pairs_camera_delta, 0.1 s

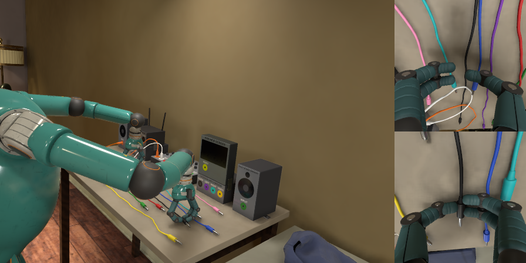R -52 327 1070, -2 99 12, 82 -5 56, 6, tips 0 -11 128, 12 11 129, -12 12 130. L -330 165 1490, -18 93 32, -82 4 -57, 15, tips 0 16 130, 12 -15 131, -12 -15 131. Base. Camera 554, 9 -97 -22

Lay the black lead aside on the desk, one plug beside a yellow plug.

R: position x=+5 y=-7 z=-7 rotation rx=-0.1 ry=+0.0 rz=+0.0 grip=-6 thumb thumb_x=+0 thumb_y=+15 thumb_z=-10 index index_x=+0 index_y=-13 index_z=-7 middle middle_x=+0 middle_y=-15 middle_z=-8 | L: position x=+0 y=+0 z=+0 grip=+1 thumb thumb_x=+0 thumb_y=-1 thumb_z=+0 index index_x=+0 index_y=+0 index_z=+0 middle middle_x=+0 middle_y=+0 middle_z=+0 | base forward=+0 left=+0 turn_left=+0.0
